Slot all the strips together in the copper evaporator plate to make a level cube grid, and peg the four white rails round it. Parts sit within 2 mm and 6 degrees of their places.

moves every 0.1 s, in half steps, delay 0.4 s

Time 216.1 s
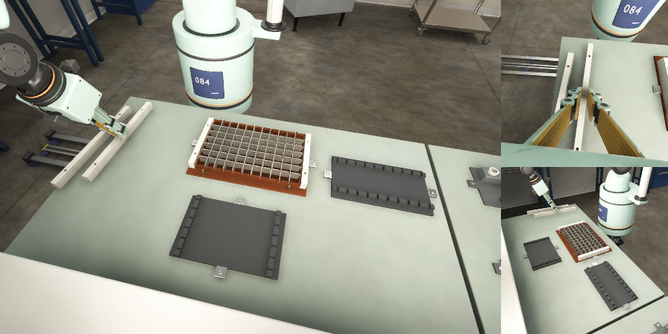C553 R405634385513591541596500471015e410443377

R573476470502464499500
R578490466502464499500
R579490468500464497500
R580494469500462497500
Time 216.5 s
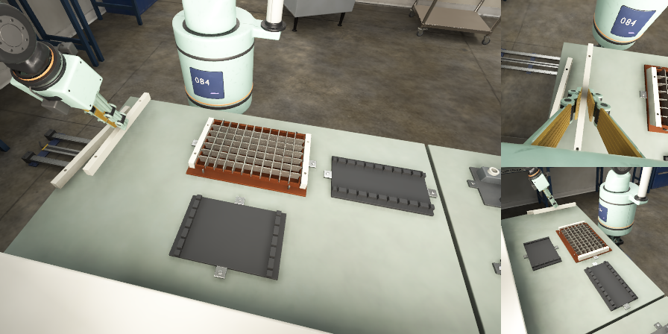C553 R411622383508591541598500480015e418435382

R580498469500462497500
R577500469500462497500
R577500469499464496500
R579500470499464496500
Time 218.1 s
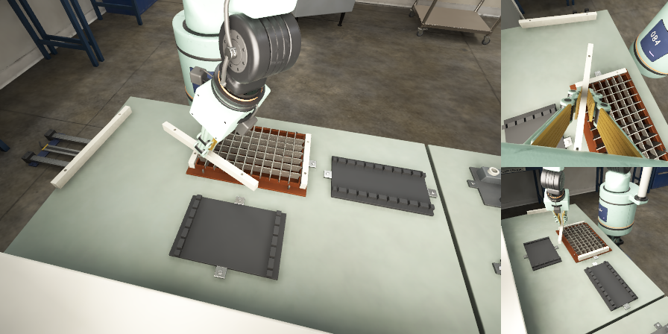C553 R477619357465590526559500581015e495432375

R561512474499472498500
R540518483500480497500
R524520491500488497500
R507516497
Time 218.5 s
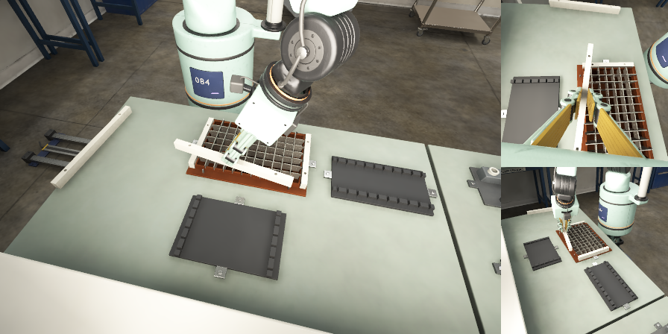C553 R493620350459590515534500594015e510434378

R502510499
R499506498499500498500
R500504500
hold
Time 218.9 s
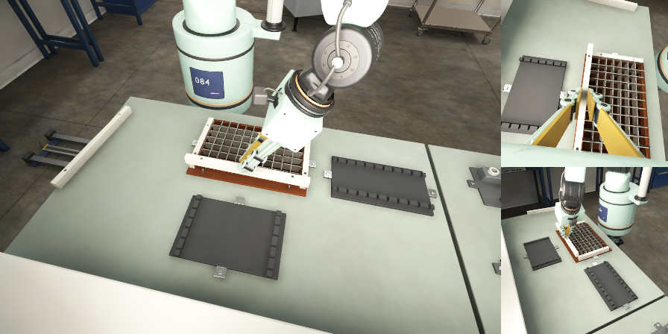C553 R501623347458590510522499597015e518437378

R500502500
hold
hold
hold
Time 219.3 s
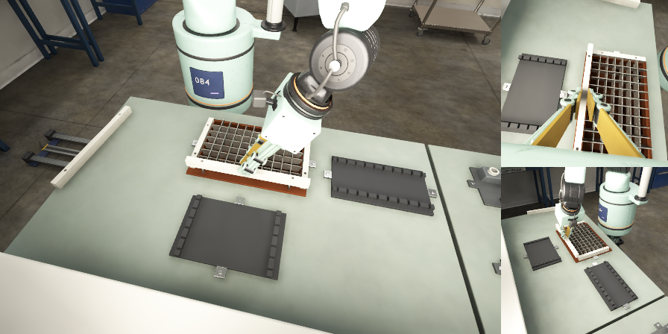C553 R501625347459591509522500598015e518438377

hold
R497500502
R495500504
R495504504
R498508501
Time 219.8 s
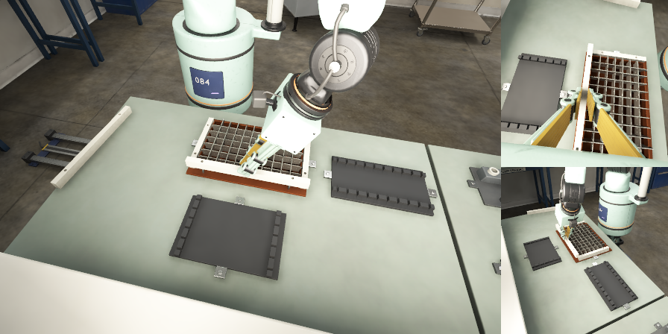C553 R501625347459591509522500598015e518438377

R500510500
R500510500
R500510500
R500510500
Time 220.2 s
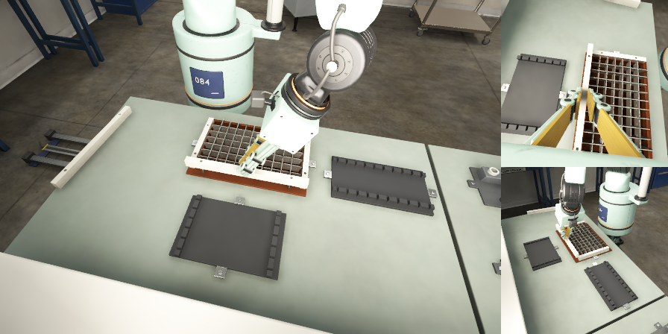C553 R501626347459591509522500598015e518438376

R500510500
R500510500
R500510500
R500510500
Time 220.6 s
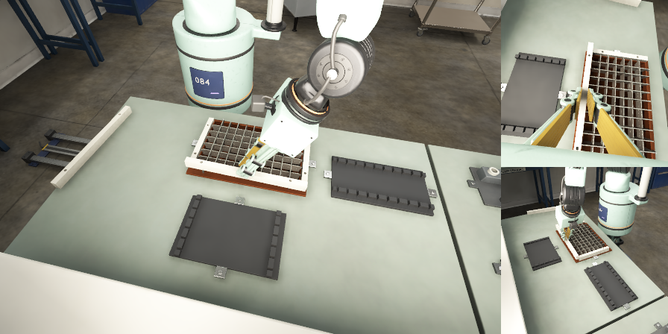C553 R501628347458590510522500598015e519440375

R500512500
R500510500
R500510500
R498508501
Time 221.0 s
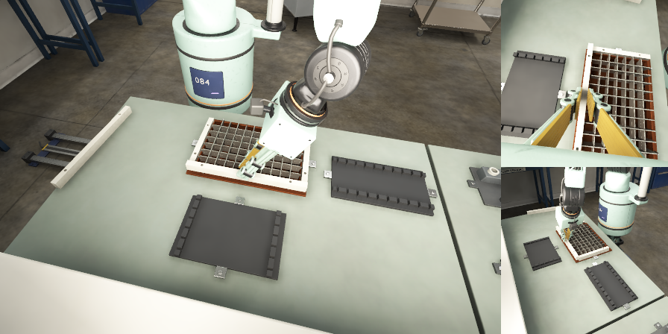C553 R501630347459591509522500598015e519441374

hold
hold
R500500500
hold
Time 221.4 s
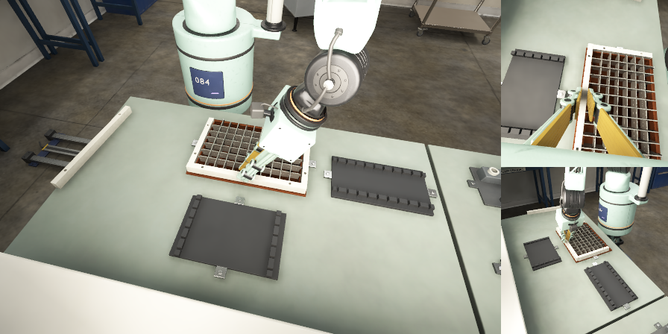C553 R501632347459591509522500598015e520443372

R500500500500500500515
hold
hold
hold
